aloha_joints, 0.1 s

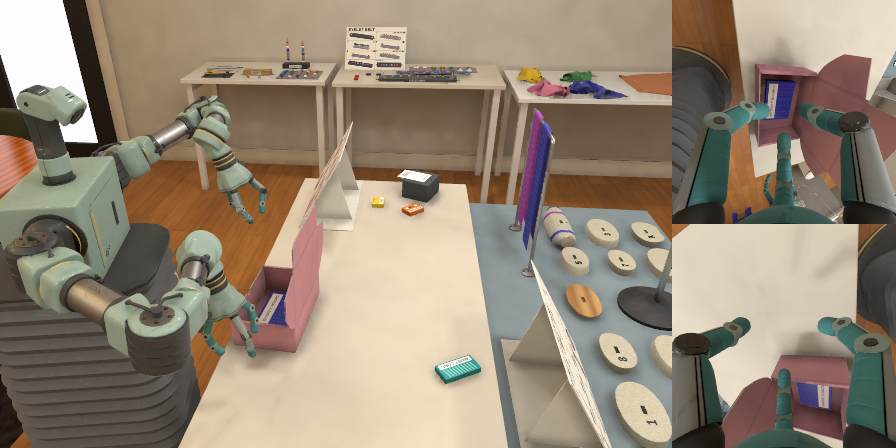R joints 88 45 -93 137 -149 116 112, 408 -198 136, 28 -10 -96, -49 84 -23, 85, tips 0 -51 147, 44 25 147, -43 25 147. L joints 106 50 -87 136 -125 104 76, 419 180 260, 36 -10 -93, 88 38 30, 39, tips 0 28 146, 24 -14 147, -24 -14 147. Torso joints 342. Base. Camera 568 -1130 942, 5 87 -48, 100 -7 -2
[1.847, 0.878, -1.521, 2.381, -2.190, 1.812, 1.324, 0.28, 0.000, 0.028, 0.146, 0.024, -0.014, 0.147, -0.024, -0.014, 0.147, 1.541, 0.784, -1.631, 2.394, -2.598, 2.020, 1.958, 0.60, 0.000, -0.051, 0.147, 0.044, 0.025, 0.147, -0.043, 0.025, 0.147, 0.342, 0.000, 0.000, 0.000]

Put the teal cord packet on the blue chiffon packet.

[1.847, 0.877, -1.521, 2.380, -2.191, 1.812, 1.323, 0.27, 0.000, 0.028, 0.146, 0.024, -0.013, 0.146, -0.024, -0.014, 0.147, 1.553, 0.934, -1.690, 2.330, -2.632, 1.857, 1.683, 0.61, 0.000, -0.051, 0.147, 0.045, 0.026, 0.147, -0.044, 0.026, 0.147, 0.342, 0.000, 0.000, 0.000]
